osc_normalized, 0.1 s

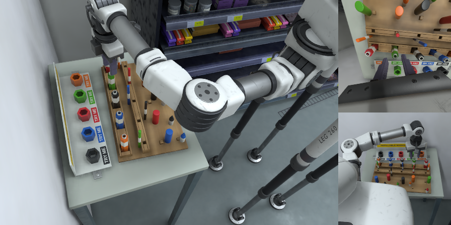R 726 -227 123, 0 1 -100, -30 95 1, 36. Base. Camera 787 392 776, -25 -52 -82, -95 28 11

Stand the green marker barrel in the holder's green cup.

[0.001, 0.001, -0.017, 0.000, 0.001, -0.007, 0.34, 0.000, 0.000, 0.000]
